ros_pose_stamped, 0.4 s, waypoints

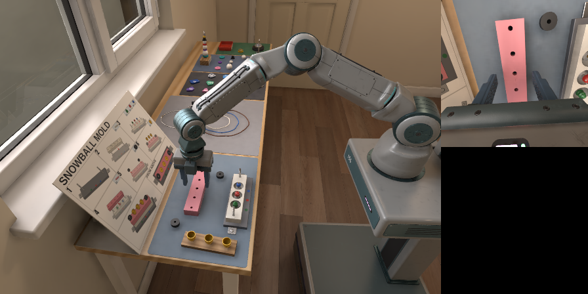R 688 75 53, 0 0 -100, -100 10 0, 60. Base. Camera 556 713 740, 6 -76 -64, -100 -6 -3
pose: {position: {x: 0.6885, y: 0.0754, z: 0.0528}, orientation: {x: 0.672, y: -0.741, z: -0.002, w: 0.001}}
gripper: {position: 0.0596}
base: {forward: 0.0000, left: 0.0000, turn_left: 0.000}

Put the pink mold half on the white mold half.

pose: {position: {x: 0.6879, y: 0.0755, z: 0.0187}, orientation: {x: 0.671, y: -0.742, z: 0.001, w: -0.001}}
